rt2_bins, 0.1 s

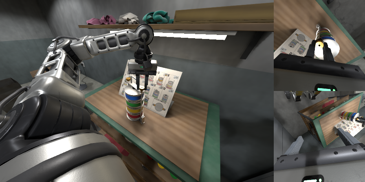R 222 -260 1268, 11 52 -85, -13 85 50, 110. L 353 319 1120, 0 0 -100, -66 75 0, 23. Base. Head 49 35. Camera 98 66 1352, 54 61 -58, 75 -66 0

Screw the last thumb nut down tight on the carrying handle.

0 128 128 128 128 128 128 0 128 128 128 128 128 116 208 128 128 128 128 128
